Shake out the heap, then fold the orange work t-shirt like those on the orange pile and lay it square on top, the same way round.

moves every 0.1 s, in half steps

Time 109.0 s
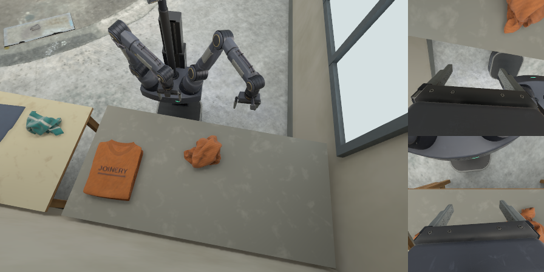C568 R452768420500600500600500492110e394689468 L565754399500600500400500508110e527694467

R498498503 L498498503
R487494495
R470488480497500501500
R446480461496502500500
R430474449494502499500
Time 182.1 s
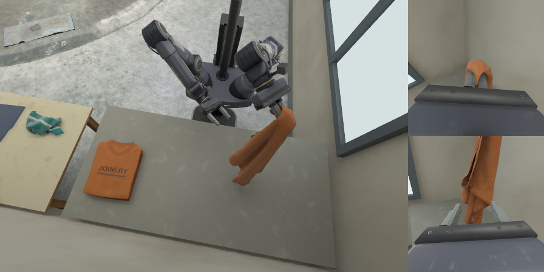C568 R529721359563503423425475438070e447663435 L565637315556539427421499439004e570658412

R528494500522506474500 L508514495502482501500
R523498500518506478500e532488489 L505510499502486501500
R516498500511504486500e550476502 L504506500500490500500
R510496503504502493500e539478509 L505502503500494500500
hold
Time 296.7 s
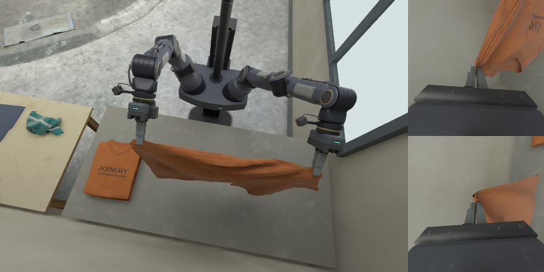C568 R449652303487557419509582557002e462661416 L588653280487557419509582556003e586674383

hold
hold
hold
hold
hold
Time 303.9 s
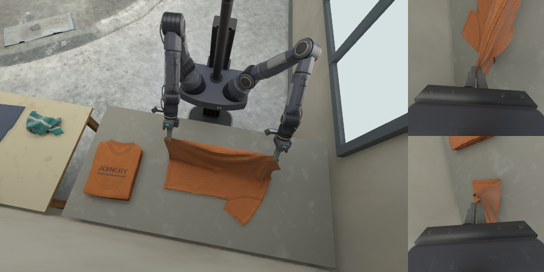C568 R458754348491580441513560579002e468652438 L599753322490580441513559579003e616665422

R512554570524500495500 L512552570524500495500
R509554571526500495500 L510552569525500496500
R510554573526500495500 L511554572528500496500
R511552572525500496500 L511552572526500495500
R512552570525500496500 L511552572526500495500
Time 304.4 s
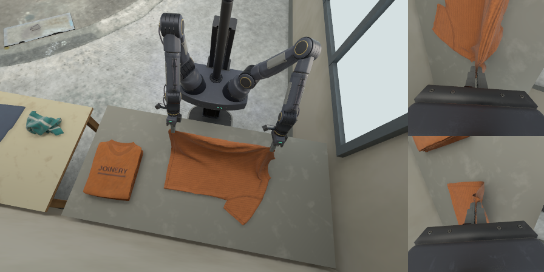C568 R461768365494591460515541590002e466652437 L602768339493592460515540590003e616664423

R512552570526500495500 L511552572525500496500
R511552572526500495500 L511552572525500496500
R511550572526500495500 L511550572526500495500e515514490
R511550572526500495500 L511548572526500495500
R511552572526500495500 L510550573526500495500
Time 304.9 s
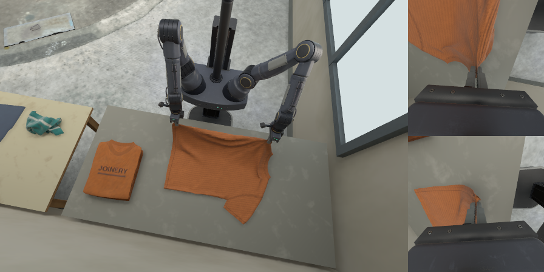C568 R464782383497598482516519597002e465655430 L605781357497598482516518597003e619667421

R512552574526500495500 L511550572526500495500
R511544564523500497500 L509544563524500495500
R508532549518500497500 L508532549518500497500
R503518530511500497500 L505518531510500499500
R500508516
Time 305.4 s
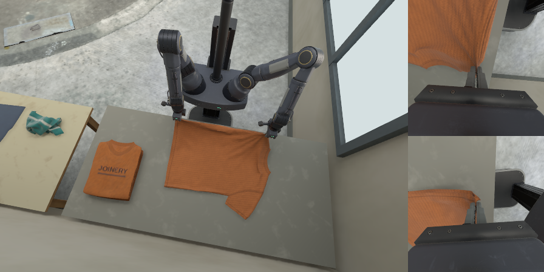C568 R466792397500600499517501599002e464659420 L607791371500600500516500599003e621670417

hold
L499498502501500498500
hold
hold
hold
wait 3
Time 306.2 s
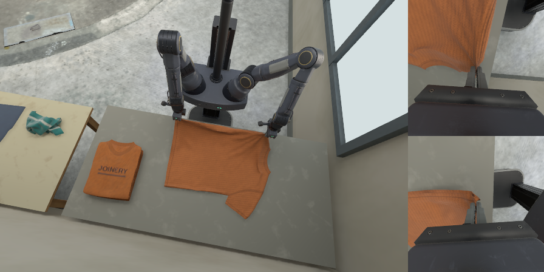C568 R466792397500600500517500599002e464659420 L607792371500600500516500599003e622670416

R496498491503500499500e504502493 L497508501503500499500
R493494477505500499500 L498518499504500500500
R491492464507500500500 L498528496507502500500
R488494458510498499500 L499532495508502498500
R487496455510498499500 L496532491508500498500
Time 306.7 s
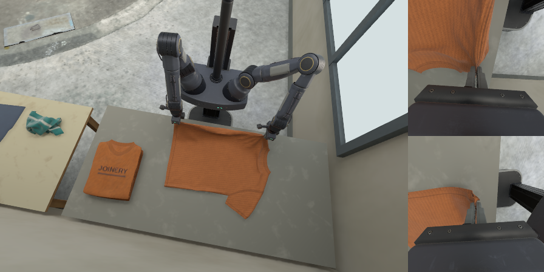C568 R465791390501600505516495599002e464660417 L607797370501600505517495598003e624675410

R489498456510500499500 L497528489510500499500
R491504457515500498500 L496524486513500498500
R491512457521500496500 L495522485514500496500
R491520457523500497500 L494518483514500496500
R491526460523500497500 L495516481515500498500
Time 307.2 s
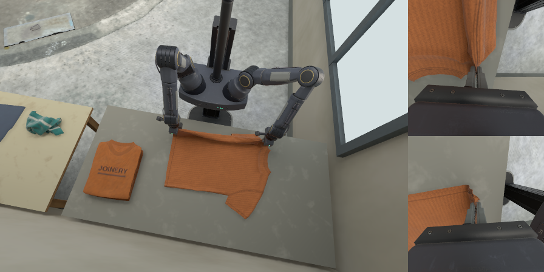C568 R462793379503598520515480597002e463668406 L606804366503599516516484597003e626684400

R493530465521500496500 L496514479515500498500
R494534466522500494500 L496516479515500498500
R495534469522500494500 L495516481515500498500
R494534471521500496500 L494516483514500496500
R492536474521500496500 L494516483514500496500
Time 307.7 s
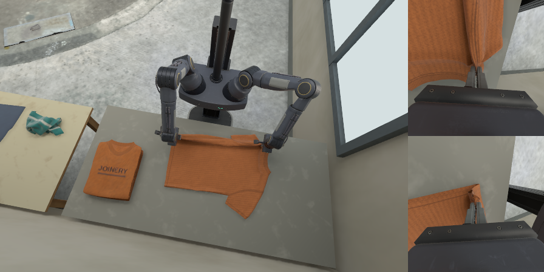C568 R461802369506592539514461591002e462683391 L605808360504596529516471594003e626693390

R494538475521500496500 L494516483514500496500
R494542478521500496500 L496518484515500498500
R495542481520500498500 L496516484514500496500
R496536486515500498500e506568466 L497512489511500497500
R498524492510500499500 L497508493507502500500
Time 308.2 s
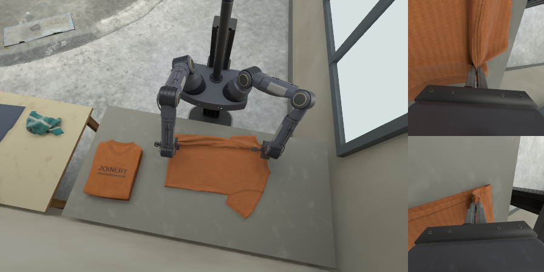C568 R460812363509583555513445582002e462702380 L604813356507591540515459590003e623702381

R498512499505500499500
hold
R499500502
hold
hold
L499498502500498500527
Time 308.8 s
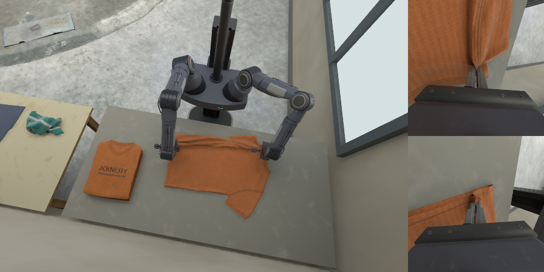C568 R460814363509582557513443581002e462705378 L604813355507591541516458589003e623703380

hold
hold
hold
hold
hold
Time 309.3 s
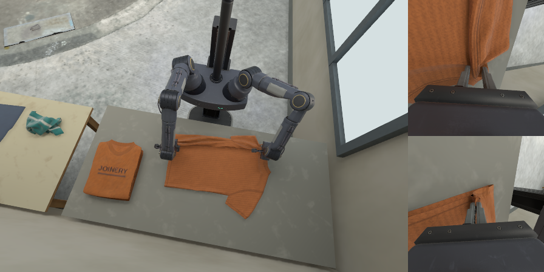C568 R460814363509582557513443581002e462705378 L604813355506591542515458590030e623703381

hold
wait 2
L498484492498502499500
L497470482496502500500e500488507
L495454476490500501500
L496450479490500501520
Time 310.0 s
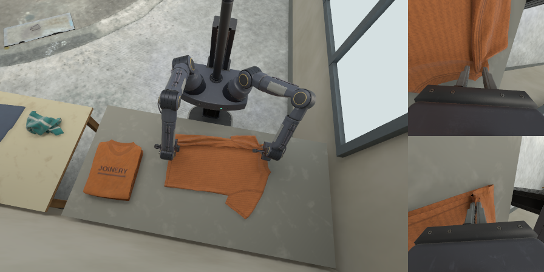C568 R460814363509582557513443581002e462705378 L604807351506592537515462591030e623700382

L495456485487500502500
L493470491487500502500
L492482502486500501500
L489490510485500502500
L484492519484500504500
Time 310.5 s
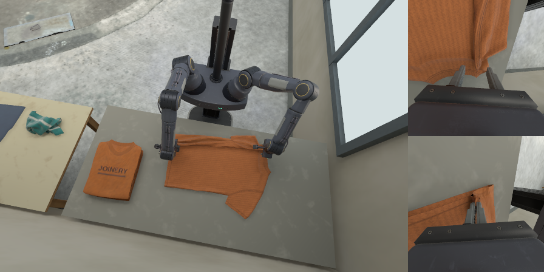C568 R460814363509582557513443581002e462705378 L602801351505596526516474595050e623692388

L482492527484500504500
L476492537485500502500
L473494545483500501500
L470494554483500501500
L469496563484500504500
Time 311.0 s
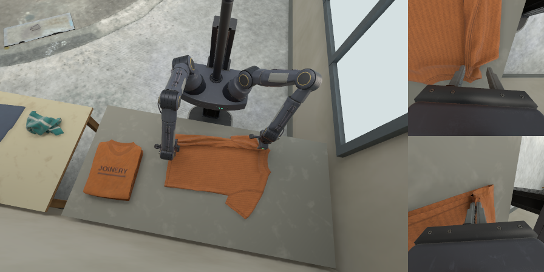C568 R460814363509582557513443581002e462705378 L596800361503599511517488598050e622683396

L469496572484500504500
L467498578485500502500
L472496567487500502500
L478498550492500502500
L488498528
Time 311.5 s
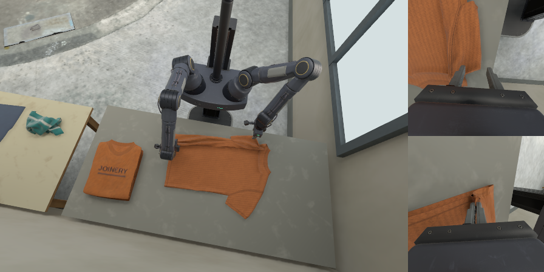C568 R460814363509582557513443581002e462705378 L589800377500600500517500599050e618674404

hold
hold
hold
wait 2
L501500503
Le507506500
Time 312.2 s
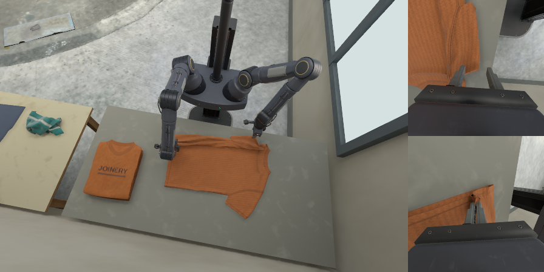C568 R460814363509582557513443581002e462705378 L589800377500600500517500599050e618673404

hold
hold
hold
L496516502500500500490
L492536505
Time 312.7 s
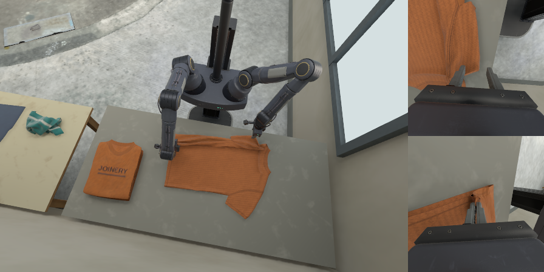C568 R460814363509582557513443581002e462705378 L589802378500600500517499599050e619675403

L487556506
L486566508
L486558508
L490540506
L495520504
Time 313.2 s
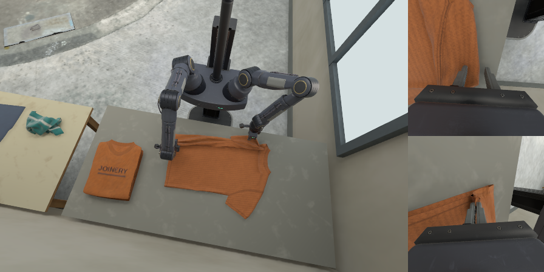C568 R460814363509582557513443581002e462705378 L586816379500600501517499599040e619686389

L498506503
hold
hold
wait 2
L501502503
L501506503
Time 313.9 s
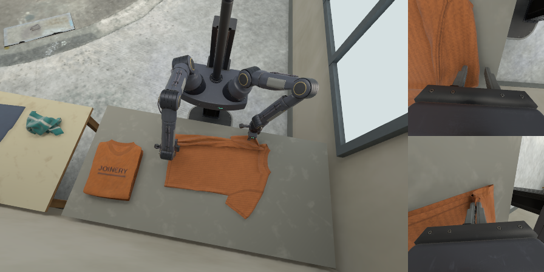C568 R460814363509582557513443581002e462705378 L586816379500600500517500599040e619688388

L501510503
L499510502
L499510502
L499510502
hold
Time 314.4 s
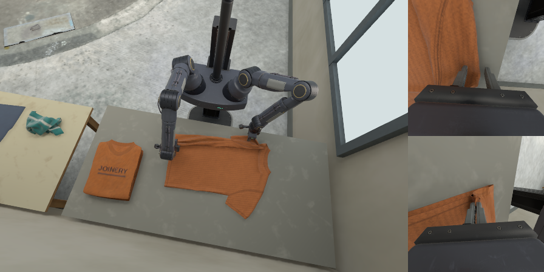C568 R460814363509582557513443581002e462705378 L586819379500600500517500599040e620690387

L499498502
hold
hold
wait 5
L501500503500500500490
hold
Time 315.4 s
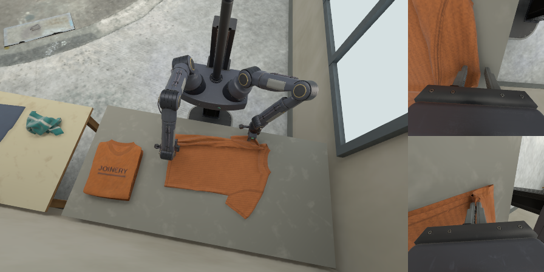C568 R460814363509582557513443581002e462705378 L586819379500600500517500599040e620690387

hold
hold
hold
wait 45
L498500503500500500490
hold
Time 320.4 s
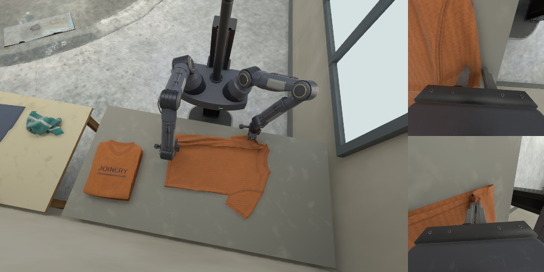C568 R460814363509582557513443581002e462705378 L586818379500600500517500599030e620690387

hold
hold
hold
hold
hold
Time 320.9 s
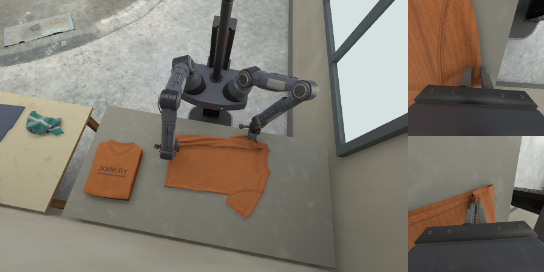C568 R460814363509582557513443581002e462705378 L586819379500600500517500599020e620690387

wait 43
L499500502500500500490
L499500502500500500490
L499500502500500500490
L501500503500500500491
L501500503500500500495
hold
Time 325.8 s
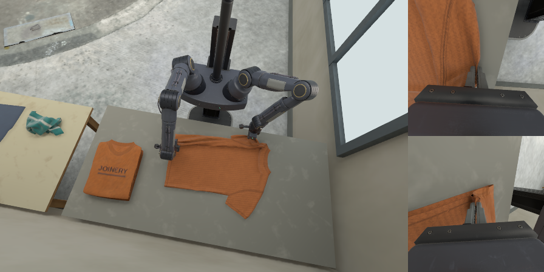C568 R460814363509582557513443581002e462705378 L586818379500600500517500599004e620690387

hold
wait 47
R500486512493500500500 L500486504
R501472522485500502500 L500468507
R505462535476500505500 L498448511
R507460544472500504500 L497438510
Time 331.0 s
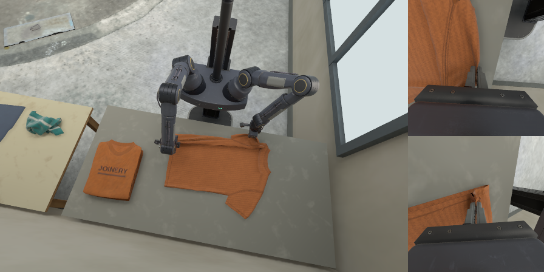C568 R460810367508587548514451586002e462694383 L586813380500600500517500599004e619684391

R507466551469500505500 L497434505
R508474553468502507500 L499432502
R508484558468502507500 L499434497
R509488559469500505500 L498436492
R509492552475500504500 L497450489
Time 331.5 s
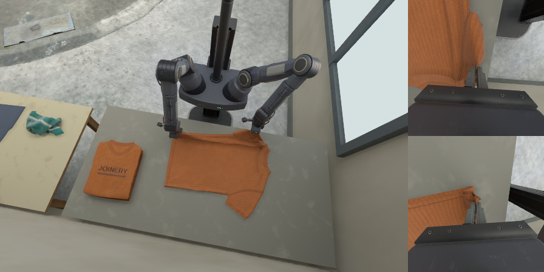C568 R462804380504597522516477596002e463675398 L586796379500600500517500599004e615670407

R505496538482500503500 L498464492
R502498520 L498482496
R500500507497500501500
hold
hold
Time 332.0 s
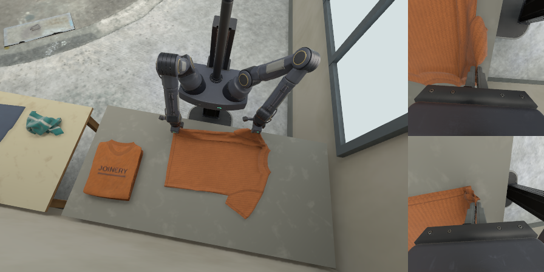C568 R463803385502599514516485598002e463671402 L585791378500600500517500599004e614667411

hold
hold
R499498502498500499500
hold
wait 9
R501500505 L500498504
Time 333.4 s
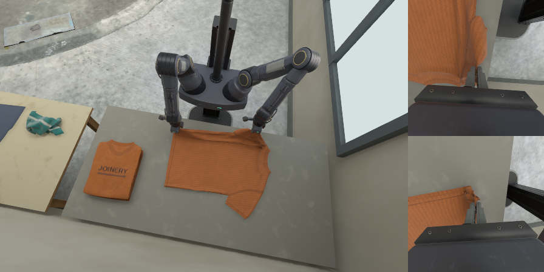C568 R463803385503599514516486598002e463671402 L585791378500600500517500599004e614667411

R503502523495500501500 L501490514498500499500
R505504543492500502500 L504478525496500500500
R508504558486500504500 L505468531495498501500
R509506559485500502500 L505468526495498501500
R506504541487498502500 L502476515
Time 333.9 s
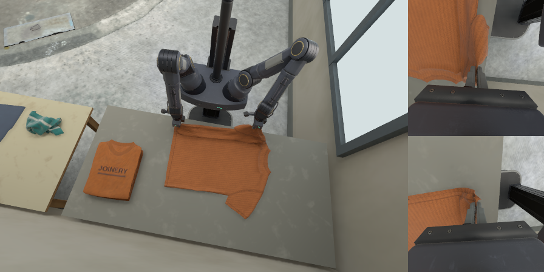C568 R465804395501600506516494598002e464669404 L586786383500600497516503599004e610662420

L498486499503500499500
R498498492504500500500 L494494475510500499500
R495494476514502499500 L491498453518500497500
R494492464518500497500e496508491 L489498440521500496500
R493494461519500495500 L488500435521500496500
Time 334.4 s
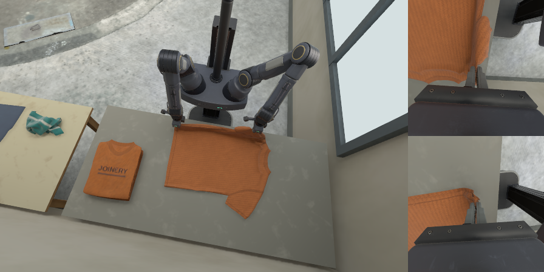C568 R464804393501599511516489598002e464669404 L585784375501600507516492598004e613666412

R494498466521500496500 L489504440521500496500
R494502471521500496500 L491510448521500496500e514554422
R495506474521500496500 L492522455521500496500
R495510476523500497500 L491532457521500496500
R494514478524500495500 L491542457521500496500
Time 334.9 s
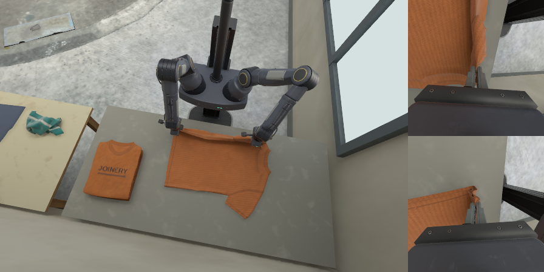C568 R463805385504595530515470594002e463676396 L583789361504596526515473595004e615680392

R494514478524500495500 L494544459521500496500
R497514482524500495500 L494542464521500496500
R498516485523500497500 L493542468521500496500
R496516486521500496500 L492542470521500496500
R495518488521500496500 L494544471524500495500
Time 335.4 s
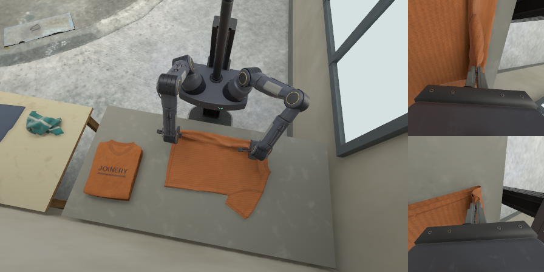C568 R462809379508587549514451586002e462688387 L581800351507589545514455588004e611698375

R497520489523500497500 L494548471524500495500
R498520492521500496500 L495548476521500496500
R499516495518500497500 L496540484518500497500
R498512496511500497500 L497526489511500497500
R500506500505500499500 L499512495505500499500
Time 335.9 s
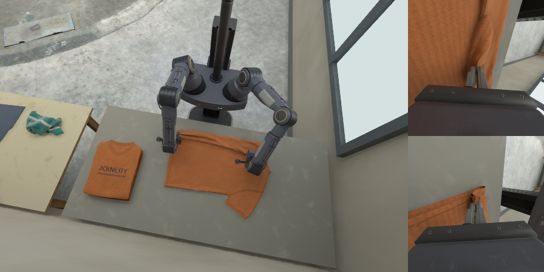C568 R462814377510577563512437576002e462701380 L580811345510579560512439578004e604715364

R499500502
hold
hold
hold
R499500502500500500527 L499500502500500500526
hold
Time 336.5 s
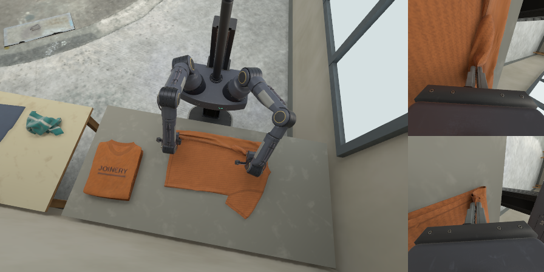C568 R462814376510577563512436576002e461701380 L580812345510579561512438578004e603716364

hold
hold
hold
hold
hold
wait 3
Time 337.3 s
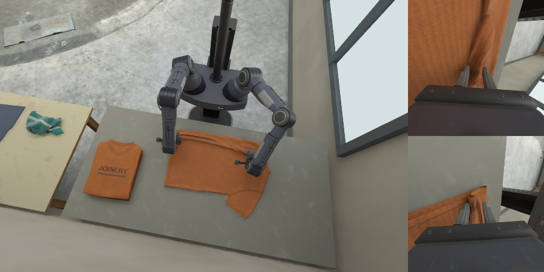C568 R462814376510577563512436576029e461702380 L580812345510579561512438578030e603717364

R497486489 L496484486497500501500
R496474475497500501515 L494470471496502500510
R493462456495502501500 L492458458493502500500
R491456448490502501500 L493456461492500502500
R487456443482500503500e505474512 L495460474484500504500
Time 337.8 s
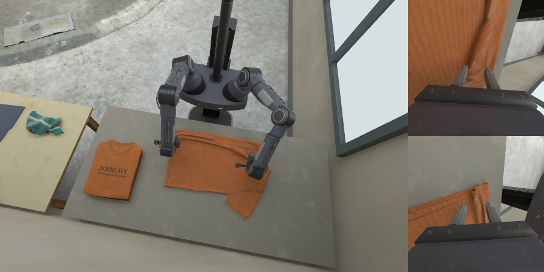C568 R460806367510580559513440579044e461699381 L579804337509582557513443581040e601714364

R485462442474500505500e506466517 L497464489474500505500
R480464439466500506500e502462520 L502468497469500505500
R476464442466500506500 L504470498467500504500
R473466440466500506500 L502472497469500505500e532450540
R470468440466500506500 L504474498468500507500
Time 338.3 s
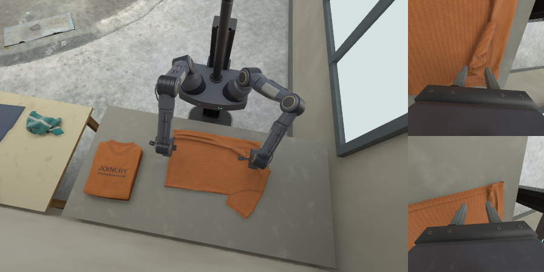C568 R455797351506594535516465592044e461689387 L579796335506594532516467593040e608699372

R467470441466500506500 L508478498468500507500
R463472441466500506500 L509480501468500507500
R459476443466500506500 L511484504469500505500
R460478446469500505500 L513488505470500503500
R465482456474500505500 L513492505475500504500
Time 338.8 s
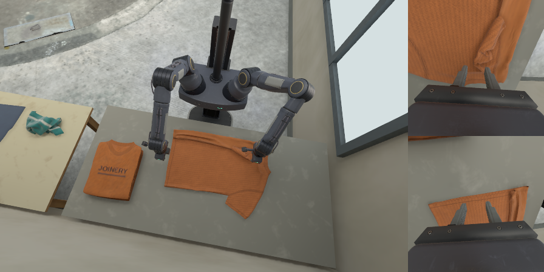C568 R446791336501600507517493598044e457683392 L582792335501600505517495598040e614687384

R475488471482500503500 L509494505484500504500
R486494485489500503500 L504498505492500502500
L501498503
hold
hold
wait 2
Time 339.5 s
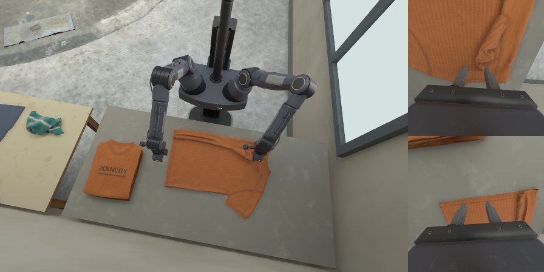C568 R443790333500600500517500599044e456682393 L583792335500600500517500599040e615684388

L500500516497502501460
L501504533493504500500
L505506550490508501500
L505510559488512500500
L504514556488512500500
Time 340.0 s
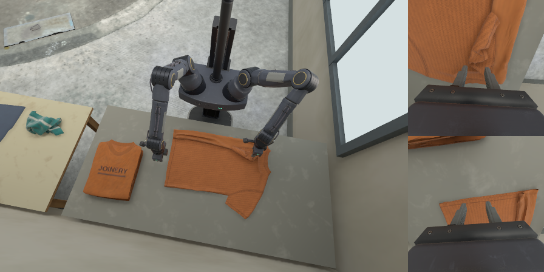C568 R443790333500600500517500599044e456682393 L584794344500600493522506597036e616680394

R499498502 L503520553488512500500
L503522546488512500500
L501524542486512501500
L500526535486512501500e497498498
L501528531488512500500
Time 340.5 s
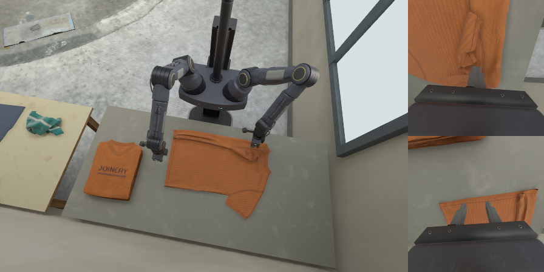C568 R443790333500600500517500599044e456682393 L584800355498598482532518593000e615676397

L500530523488512500500
L499532518488514500500
L497538512487514499500
L497544505487512499500
L493548500487512499500
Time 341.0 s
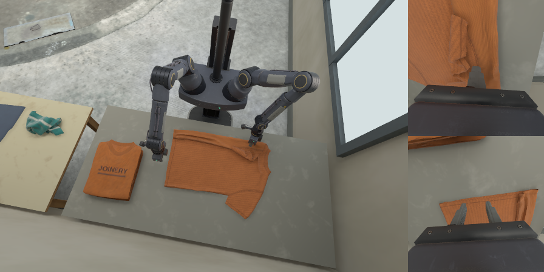C568 R443790333500600500517500599044e456682393 L584809359496596472543527586000e620684392

L492542498487512499500
L490526494489508498500
L488510486494506499500
L484502472
L482500459498502499500
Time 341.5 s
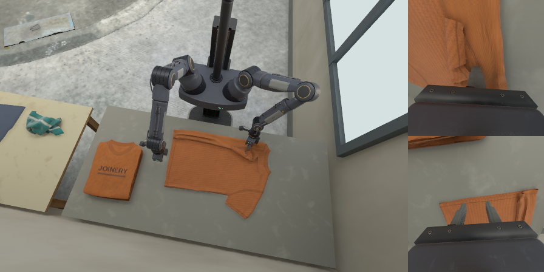C568 R443790333500600500517500599044e456682393 L581816356494594466549532581000e626695388

L479500448498502499500
L480498444
L481498447501502498500
L478498450501504498500
L477498452
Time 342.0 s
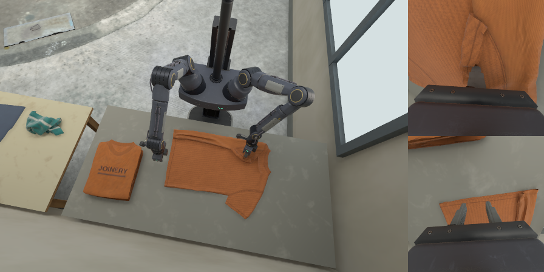C568 R443790333500600500517500599044e456682393 L576816342495594466551532580000e616694380

L478498454498502499500
L476498453
L478498454500502500500
L477498456
L481498458498502499500
